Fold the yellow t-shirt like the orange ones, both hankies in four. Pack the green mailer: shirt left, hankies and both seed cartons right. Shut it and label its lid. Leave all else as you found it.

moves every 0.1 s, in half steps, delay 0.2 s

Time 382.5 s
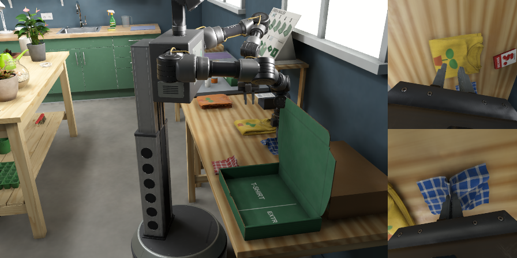C524 R600702659500600500521500402003e567600618 L571674720509600501598492480028e588575767

R500474500
R500468500
R500464498
R500458498
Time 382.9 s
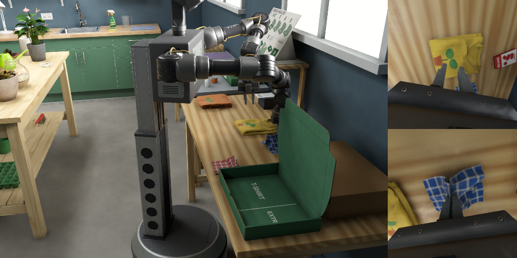C524 R600697659500600500521500402003e567596616 L571674720509600501598492480028e588575767

R500452500
R498452498
R493454495
R488456492
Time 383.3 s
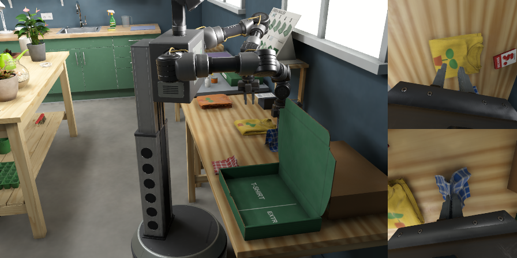C524 R600687659500600500521500402003e567590614 L571674720509600501598492480028e588575767

R483456487
R478460484
R476466480
R473470477
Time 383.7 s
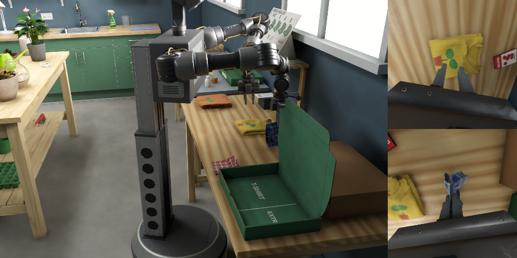C524 R596678657500600500521500402003e567583609 L571674720509600501598492480028e588575767

R469474476e493470467
R466478474e493474465
R466480474
R466482472
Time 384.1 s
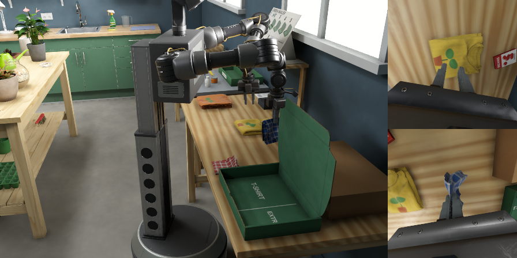C524 R590673652500600500521500402003e566577602 L571674720509600501598492480028e588575767

R466484472
R465486468
R465488468
R465488468
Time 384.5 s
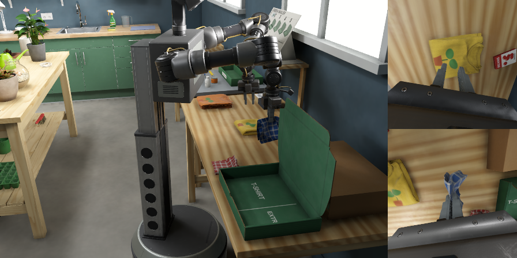C524 R584670647500600500521500402003e564575596 L571674720509600501598492480028e588575767

R467490468
R469492466
R469494466
R467496466
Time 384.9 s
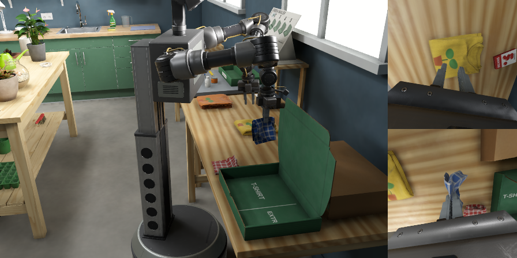C524 R576667639500600500521500402003e561573585 L571674720509600501598492480028e588575767

R468498464
R468498464
R468500464
R468500464e483494467
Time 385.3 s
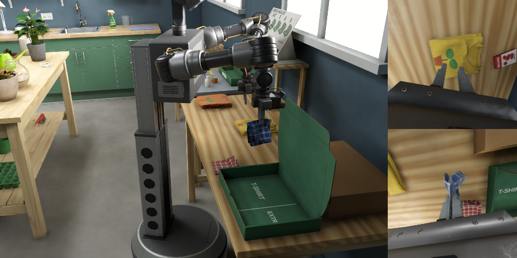C524 R571667633500600500521500402003e559572579 L571674720509600501598492480028e588575767

R471500465e482490471
R473500469e484496471
R478500474
R481500477
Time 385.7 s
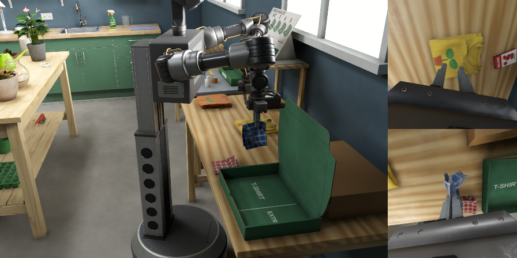C524 R564667625500600500521500402003e555571570 L571674720509600501598492480028e588575767

R486500482
R489500488
R494500493
hold
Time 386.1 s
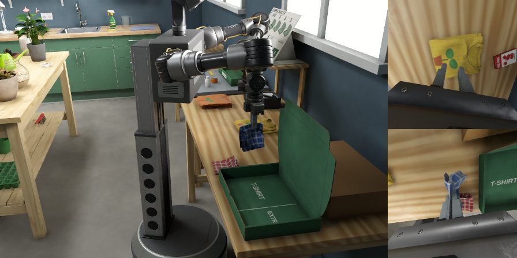C524 R561667621500600500521500402003e553571566 L571674720509600501598492480028e588575767

hold
hold
hold
hold
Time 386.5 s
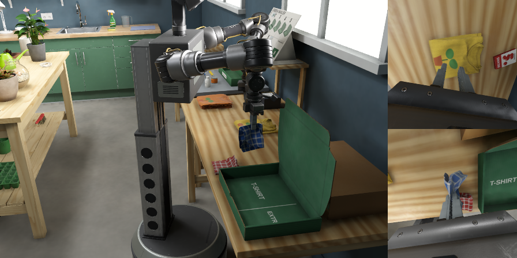C524 R560667620500600500521500402003e553571566 L571674720509600501598492480028e588575767

hold
hold
R499498494498500500500
R497498486
R496500480498500498500
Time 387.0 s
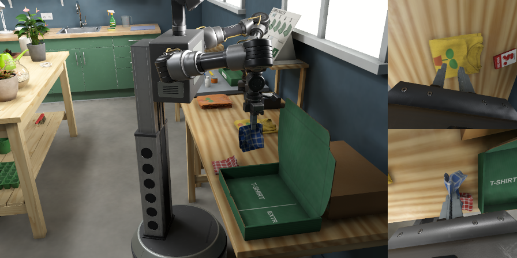C524 R560667620500600500521500402003e553571566 L571674720509600501598492480028e588575767

R493500475496500499500
R491500467494500499500
R492500459494500499500
R490500451493502497500
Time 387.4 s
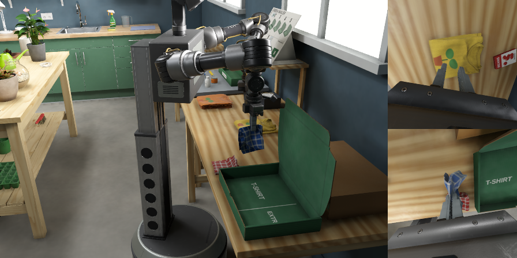C524 R559667615500600497521497402003e551571563 L571674720509600501598492480028e588575767

R489500447491502498500
R491500445491500498500
R490500443490500500500e478488474
R489500443490502500500e478478480
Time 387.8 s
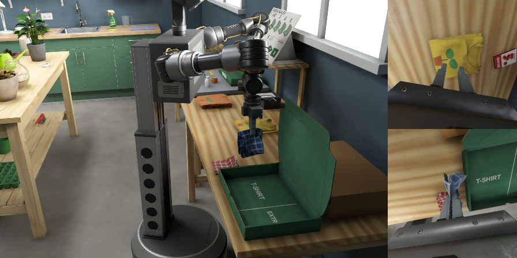C524 R557667604502600492521492403003e547571557 L571674720509600501598492480028e588575767

R489498445491502498500e476474484
R489498445491500498500e475480478
R489500443491500498500e474490475
R489500443492502500500
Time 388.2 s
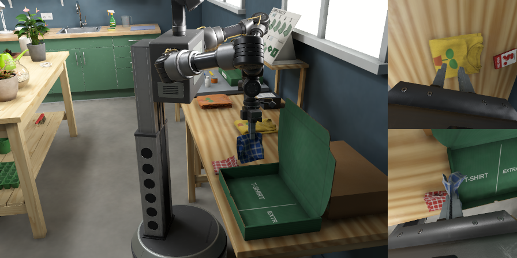C524 R555667593503599485520485403003e541566553 L571674720509600501598492480028e588575767

R490500443492502500500
R492500442489502498500
R493500444489500498500
R493500444491500498500
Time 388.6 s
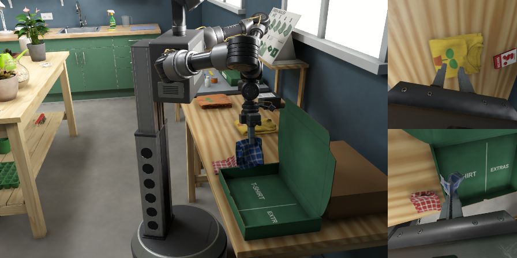C524 R553667581503598480518479404003e536567547 L571674720509600501598492480028e588575767

R493500444491500498500
R492500442489502498500
R494500442490502500500
R497500444489502498500e476500480
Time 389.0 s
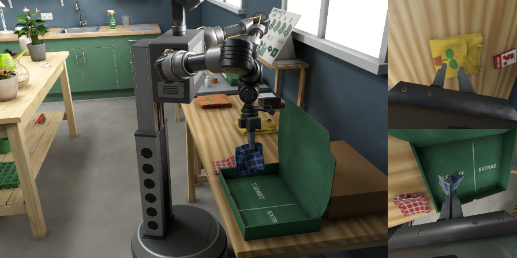C524 R551667569505596473518473405003e530568541 L571674720509600501598492480028e588575767

R497500444489502498500e476500480
R497500444489500498500e476504480
R497500444489500498500e476506482
R499502443489502498500
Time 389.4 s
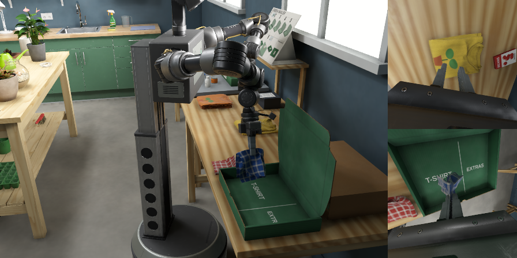C524 R551667557505594467517466407003e524569537 L571674720509600501598492480028e588575767

R501502443489502498500
R501500443489502498500
R501500443489500498500
R501500443489500498500
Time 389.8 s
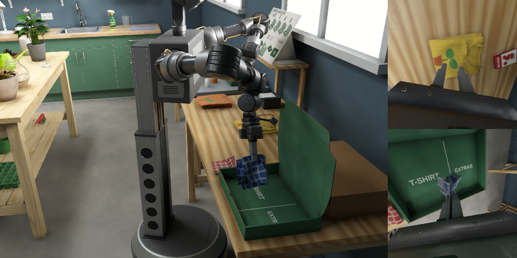C524 R551668545506591460515459410003e519570533 L571674720509600501598492480028e588575767

R501502443489502498500
R501502443489502498500
R501502445489500496500e479506488
R501504445489500496500
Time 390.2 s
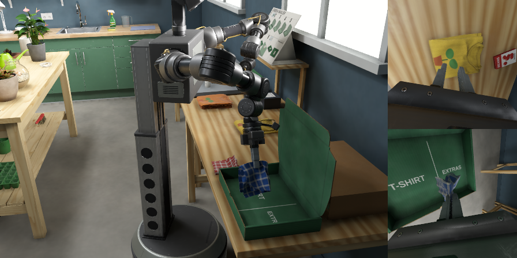C524 R551668533506588453514453413003e514573529 L571674720509600501598492480028e588575767

R503506444489502498500
R503514446
R504518450
R505520456
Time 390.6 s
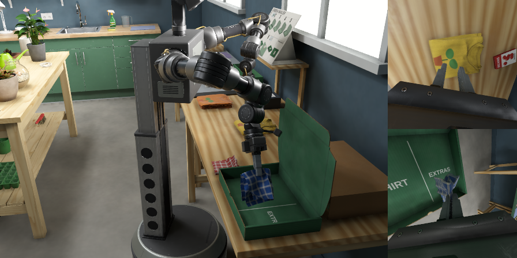C524 R551669523507585448513447416003e511574528 L571674720509600501598492480028e588575767

R505520462
R504516471
R503514477
R502510481e491518494
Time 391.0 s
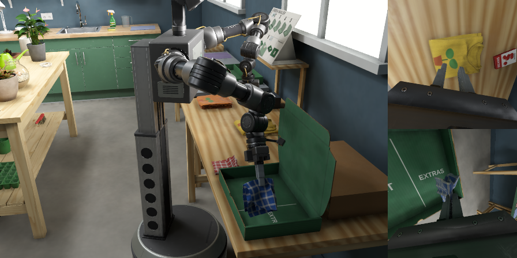C524 R552674514507585448513447416003e507579525 L571674720509600501598492480028e588575767

R502508487e486516493
R501504494e489512494
Re498506498
hold
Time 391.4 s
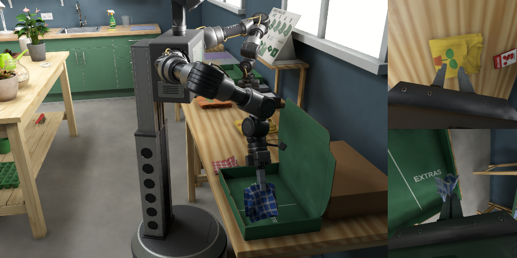C524 R553676511507585448513447416003e505581524 L571674720509600501598492480028e588575767

hold
hold
hold
hold
hold
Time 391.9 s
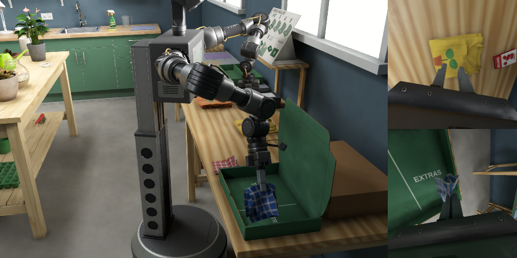C524 R553676511507585448513447416003e505582524 L571674720509600501598492480028e588575767

R501496496
R502494491
R501492485
R502492481
R503488475
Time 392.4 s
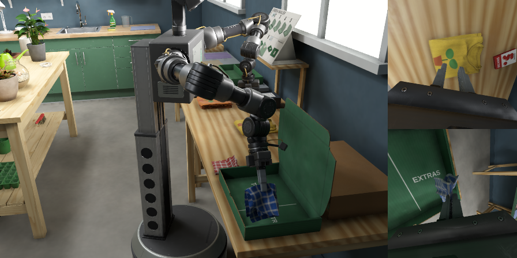C524 R553675509507585448513447416003e504582523 L571674720509600501598492480028e588575767

R505486473
R506484470
R506484470
R506488468e482512493
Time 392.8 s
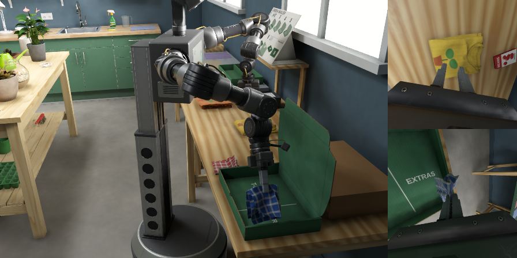C524 R554672504507585448513447416003e501581522 L571674720509600501598492480028e588575767

R505492466e487512495
R503494465
R505494466
R506498468
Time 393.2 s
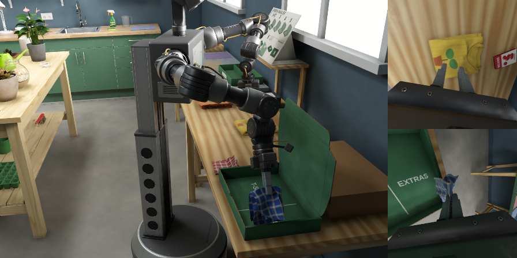C524 R556670496507585448513447416003e499583522 L571674720509600501598492480028e588575767

R506502468e489516496
R505504466
R503506465
R504512471
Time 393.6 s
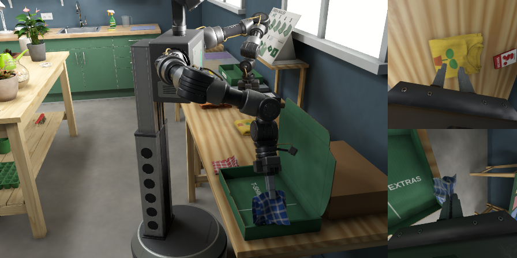C524 R557670490507585448513447416003e497585521 L571674720509600501598492480028e588575767

R503518477
R502526489e500526498
R500530500e500528498
R498534509e500518502
